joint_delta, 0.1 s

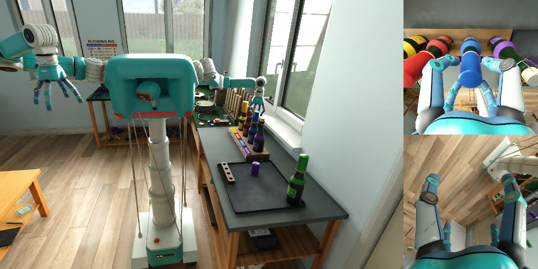R joints 82 81 -51 116 -68 105 148, 366 -317 548, 0 0 -100, 0 100 0, 126, tips 0 -73 123, 72 0 123, 0 72 123, -72 0 123. L joints -60 26 68 101 -114 98 -16, -144 663 270, -1 -1 -100, 70 71 -1, 57, tips 0 35 123, 35 0 123, 0 -35 123, -35 0 123. Torso joints 584. Base. Camera 1194 75 793, -89 14 -44, 15 99 2

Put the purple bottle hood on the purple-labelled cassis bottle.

Rt500500500i500500500m500500500r500500500 L494502507505508506502501t500499500i500500500m500500500r500500500 B500500500
